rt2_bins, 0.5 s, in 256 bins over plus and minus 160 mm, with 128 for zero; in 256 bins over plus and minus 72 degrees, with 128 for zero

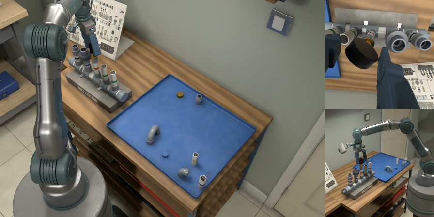R 508 363 271, 0 0 -100, 23 97 0, 65. Base. Camera -138 -607 1209, 48 40 -78, 65 -76 1

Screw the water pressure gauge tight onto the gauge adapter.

0 110 123 128 128 128 213 70 128 128 128
